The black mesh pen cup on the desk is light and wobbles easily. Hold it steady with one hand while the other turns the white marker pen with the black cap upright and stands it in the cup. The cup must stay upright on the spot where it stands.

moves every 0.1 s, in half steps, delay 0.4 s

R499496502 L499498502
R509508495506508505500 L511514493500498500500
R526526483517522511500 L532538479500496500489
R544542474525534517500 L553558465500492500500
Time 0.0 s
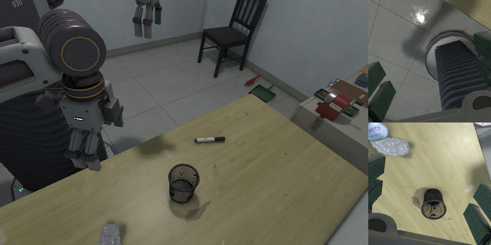C545 R461593320500600500515500599112e377551267 L473570423500600500485500401112e437529515

R552552470529538521500 L563572456500490500485
R554554471531540519500 L564578454500490500500
R552554470531542519500 L562578457500490497486e532528441
R551554474531542519500 L559578460498492496500e528526438
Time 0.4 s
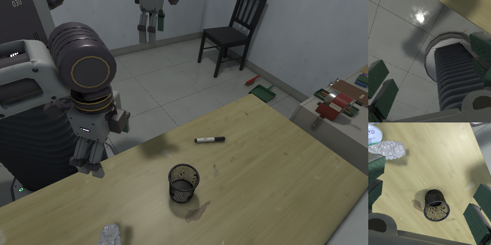C545 R468599316491599514533490594112e380553268 L482579417499600500490500401099e441531510

R551556477531542519500 L559578460498492496486
R553558481532542520500 L559584460498490499500
R555558482532542520500 L559586460498490499487
R554560487529542521500 L557588463500490497500
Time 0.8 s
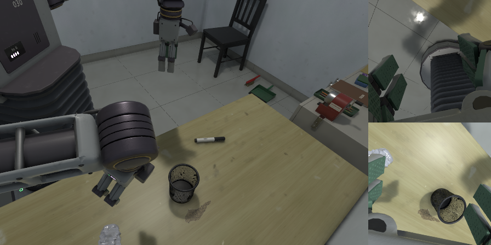C545 R480612310484590540562477575112e388558271 L496596408499600500496500400078e447537498

R552562493529544521500 L553588465500490497495
R548564500531542519500 L549588467500490497500
R546564503531540519500 L545588469498490499500
R544564512529540518500 L541590471498492499500
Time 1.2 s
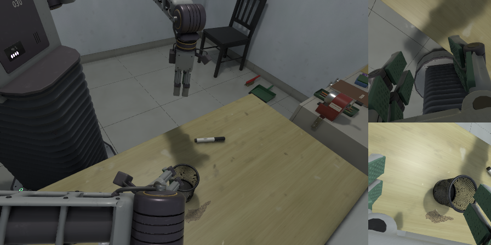C545 R491624306485577562583475550112e398567277 L507613400499600500503500400059e452547485

R541564522531542519500 L538594474500492497500
R534564532529540521500 L529594480500492497500
R525558535526536518500 L521588486498492496500
R516544538522532515500 L513574493498492496500
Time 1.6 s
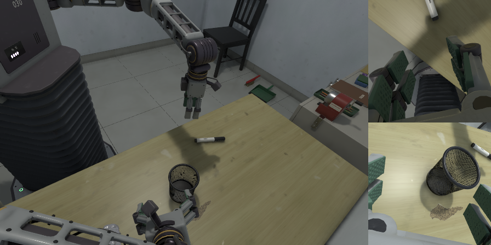C545 R502638306496559581597482518112e408580287 L518633393499600500510501400056e454559470

R510532536518526512500 L505560497498494499500
R503518528512518507500 L500540500498496499500
R498506516506508502500 L498518503
hold
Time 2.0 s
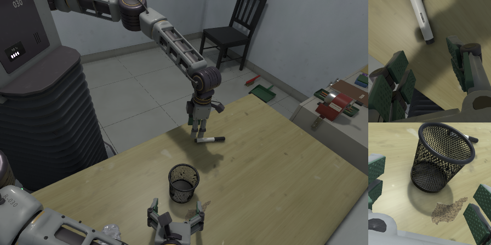C545 R509653313513541590599497487112e412592294 L524654389499600500517500401056e453571458

hold
hold
hold
hold
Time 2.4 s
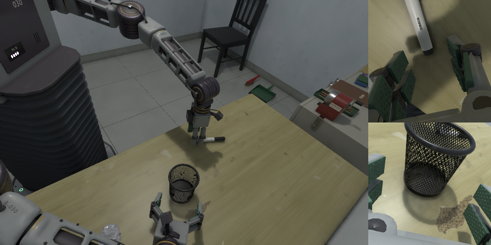C545 R509655316518537591598500481112e410595294 L524658389500600500518500402056e452575456

L495494503
L493494505
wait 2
R497496508 L498496503500500500496
R500506526500502500500 L498506503
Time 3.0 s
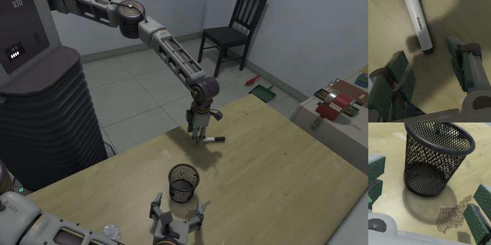C545 R509655316517537591598500481112e410595294 L524658389500600500518500402056e452575457

R501514547e508504509 L496518502501500498493
R503512554e507504511 L495522503
R504504547e508506512 L495518503500500500497
R501502537 L496514505
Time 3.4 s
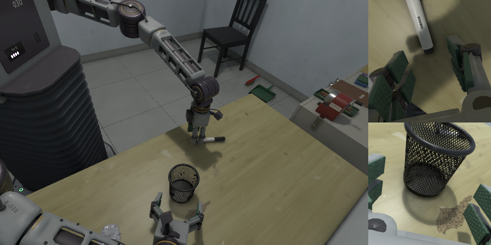C545 R510656319518537591598500480112e409596294 L524659389500600500518500402050e452575456

R500498528498500499475 L498508503500500500463
R501496518 L498506503
R498494512500500500500
hold
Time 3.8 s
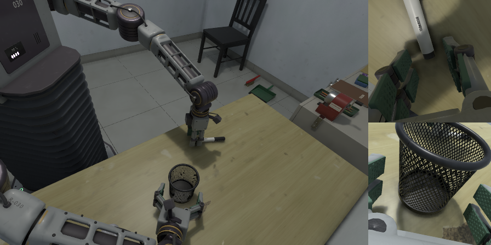C545 R511658327518537591598500480112e409596293 L524663389500600500518500402046e451578455

hold
hold
L495498503500498500493
hold
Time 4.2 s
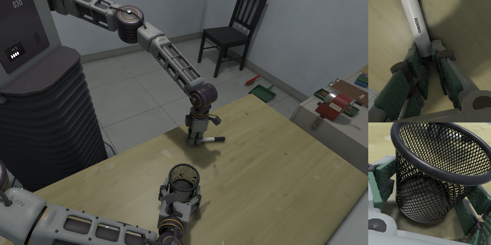C545 R512658329518538591598500480090e409596293 L524664389500600501518501402016e451579454

hold
L498498503
hold
hold
hold
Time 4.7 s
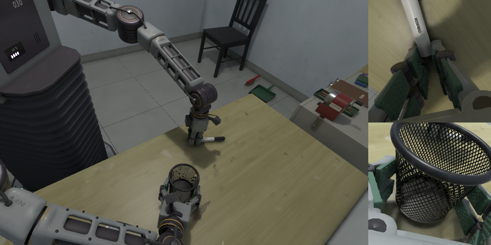C545 R512658329518538591598500480090e409596293 L524664389500600501519501402016e451579454

hold
R495492503
R493492505
hold
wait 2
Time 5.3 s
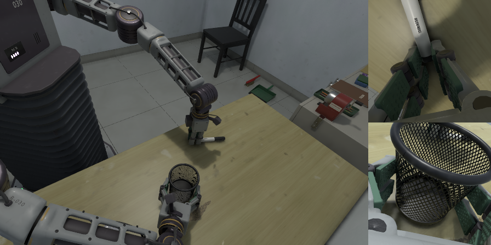C545 R511658330518538591598500480090e409596293 L524664389500600501519501402016e451579453

R498494503 L478472495
L456448488e512456533
L435446479
L418464471
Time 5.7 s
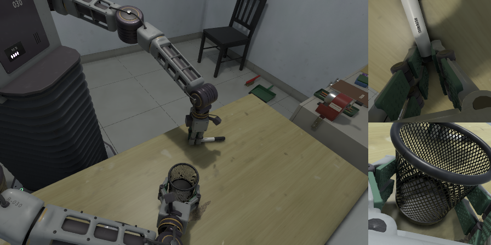C545 R511658330518538591598500480090e409595292 L524664389500600501519501402016e451579453

L409484466
L408500465
L417516470
L432528477
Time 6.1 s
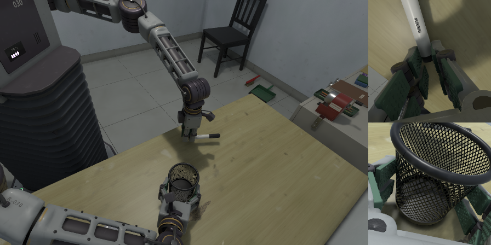C545 R511658330518538591598500480090e409595292 L509656383500600501519501402016e454569462

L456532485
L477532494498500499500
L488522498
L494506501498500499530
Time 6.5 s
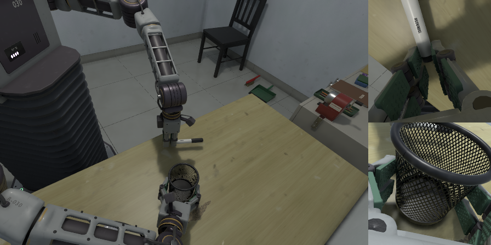C545 R511658330518538591598500480090e409595292 L493660377500600501519501402016e454568463

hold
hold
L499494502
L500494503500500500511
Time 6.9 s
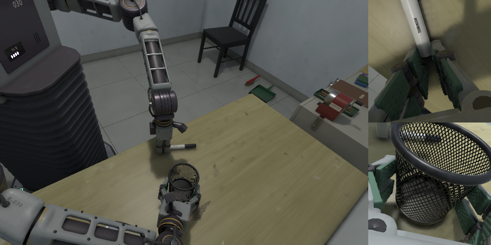C545 R511658330518538591598500480090e409595292 L491665376500600500519500402017e454570462

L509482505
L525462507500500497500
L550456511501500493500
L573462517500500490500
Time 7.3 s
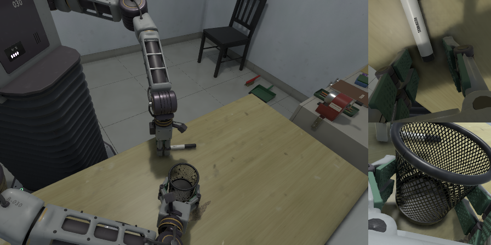C545 R511658330518538591598500480090e409595292 L491664376501600500519500402054e454570462

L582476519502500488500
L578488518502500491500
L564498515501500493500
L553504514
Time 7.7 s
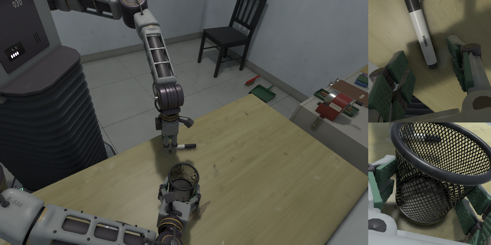C545 R511658330518538591598500480090e409595292 L504656378506600501519500402056e454567462

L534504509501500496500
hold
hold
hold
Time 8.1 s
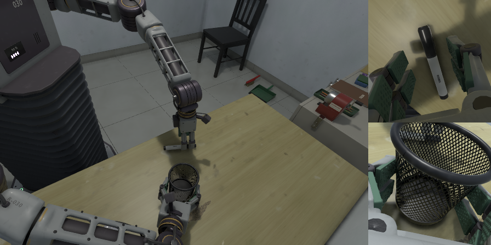C545 R511658330518538591598500480090e409595292 L518657381509600502519500402056e453570458

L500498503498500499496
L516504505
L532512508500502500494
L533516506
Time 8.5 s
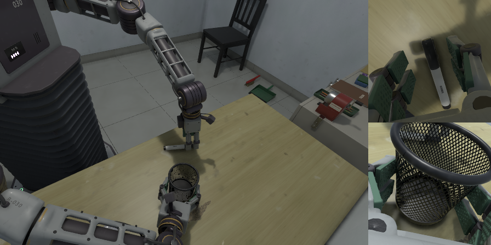C545 R511658330518538591598500480090e409595292 L519657381511599502519500402056e453571457

L523518506500502500496
L512516504
L503514505498500499463
L499508504
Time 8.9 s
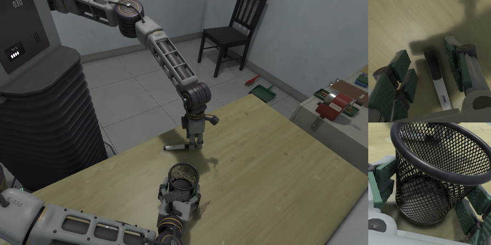C545 R511658330518538591598500480090e409595292 L525660382510599502518500402050e451575452

L498504503
L496500502
hold
hold
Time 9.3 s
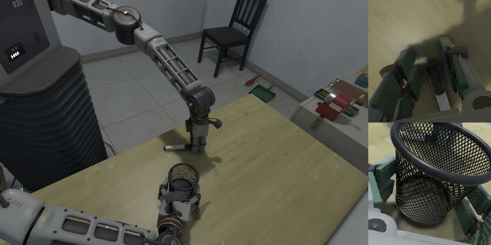C545 R511658330518538591598500480090e408595292 L527664382510599501518499402019e449578448

L496470502497504495500
L497438500495508491500
L500424500490514487500
L497434498485520483500
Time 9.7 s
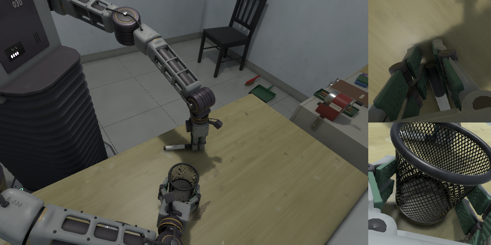C545 R511658330518538591598500480090e409595292 L527663382511599501517499401019e449578448

L498442496483522479500
L498436493481526475500e509456563
L497426488478530470500
L495416483475534467500
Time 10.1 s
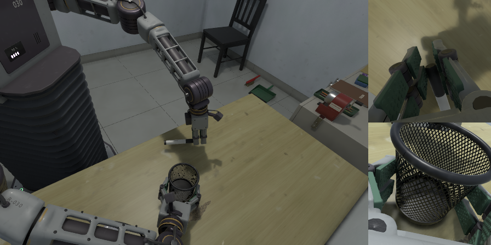C545 R511658330518538591598500480090e409595292 L527651381520598493507492401019e454568462

L492414481473536466500
L491414475473538463500
L489416469473538463500
L489420463472536465500
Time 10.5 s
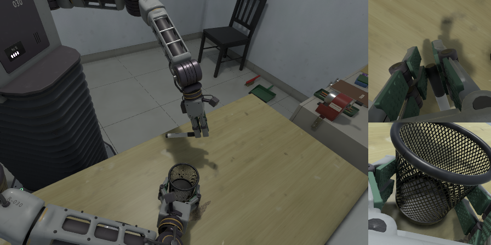C545 R511658330518538591598500480090e409595292 L527637378537589473482478404019e455558478

L486424456473536466500
L484432449475538465500
L480436441473538463500
L477446436473536463500
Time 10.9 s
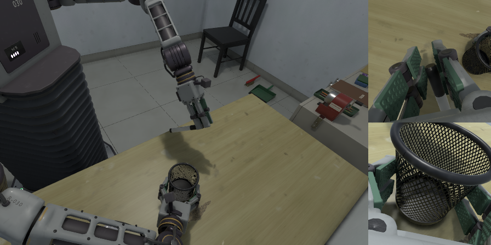C545 R511658330518538591598500480090e409595293 L525617370548566442447469421019e453554491

L475456432473536463500
L473468425473538463500
L471480421472538465500
L472490422473534466500
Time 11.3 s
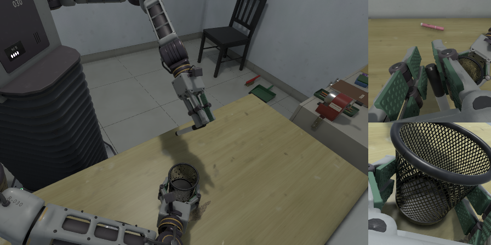C545 R511658330518538591598500480090e409595293 L522605359544544422423474442019e453558493

L473500425478530470500
L473506430481524475500
L476510440486516482500
L481510457492510488500
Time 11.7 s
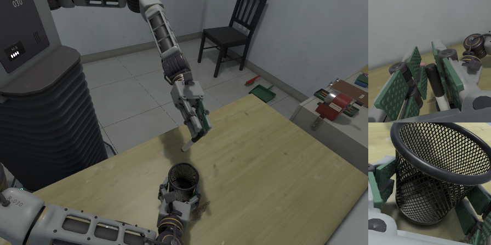C545 R511658330518538591598500480090e409595292 L516601340526514405404490472019e455562482

L489504481
L496498499
hold
hold
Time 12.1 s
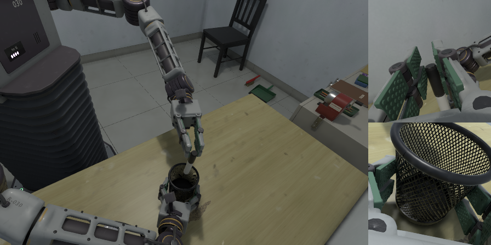C545 R511658330518538591598500480090e409595292 L512603328516503401401500484019e454569469

L499528502
L499560502
L499582502
L499582504
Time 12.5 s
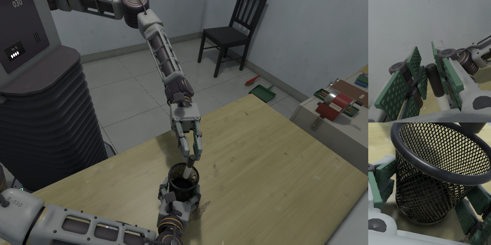C545 R511658330518538591598500480090e409595292 L512604328516503401401500484019e454569468

L496576505502500501500
L495564503
L498550503
L498536503
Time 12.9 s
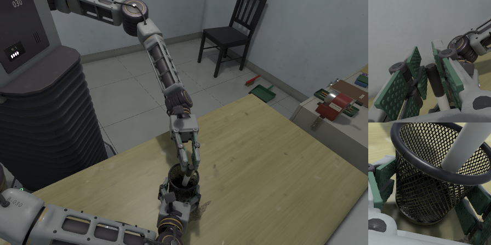C545 R511658330518538591598500480090e409595292 L513621328516503401401500484019e453579464

L498522503
L498512503
hold
hold
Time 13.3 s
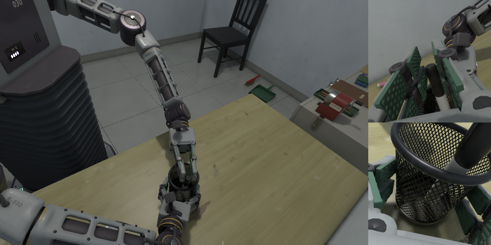C545 R511658330518538591598500480090e409595292 L513631328516504401401499484019e451586460

hold
L498500503500500500513
L498498503
L496494502
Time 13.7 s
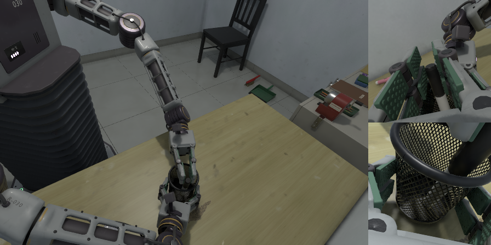C545 R511658330518538591598500480090e409595292 L513633328516504401401500484019e451587459

R496496502500500500522 L496486505
L495468516
L495448529
R496496502 L493430548
R494496495 L489428563500500500524
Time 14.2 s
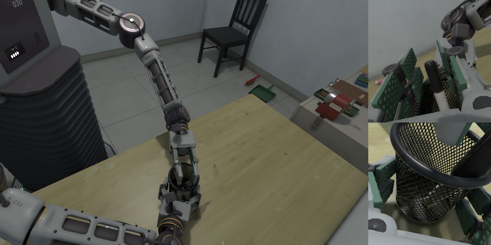C545 R511658330518537591598500480092e409595292 L513632328516504401401499484032e451586460

R490492474 L488434570
R487486449 L488446567
R482474427 L488462557
R478462419 L491472547
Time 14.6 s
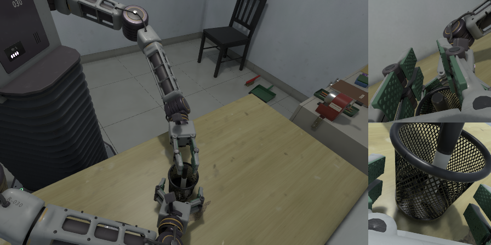C545 R511658329518537591598500481112e409595292 L511620337517504401401500483036e454579474

R480452425 L493484528
R483448441
R486450456
R489456469
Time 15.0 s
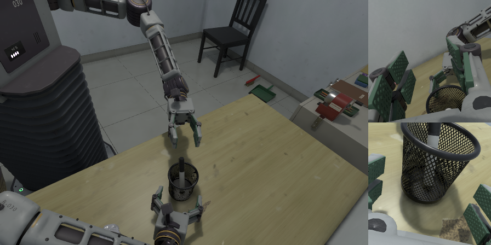C545 R508653314518537591598500480112e408594291 L509611349517504401401499483056e454573489

R491472485 L498496503
R494486498
hold
hold
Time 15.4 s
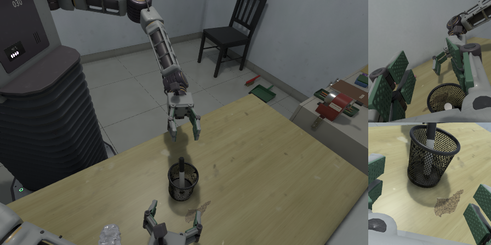C545 R506645304518538591598500480112e406589287 L509611350516504401401499484056e454572490

hold
hold
hold
hold
